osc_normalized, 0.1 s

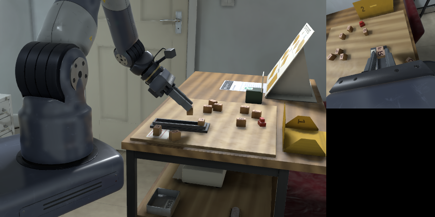R 502 32 86, 46 -60 -66, -79 -61 1, 27. Base. Camera -337 -685 405, 69 67 -29, 70 -71 2

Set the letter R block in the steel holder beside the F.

[0.001, 0.029, -0.012, 0.023, 0.010, -0.045, 1.00, 0.000, 0.000, 0.000]
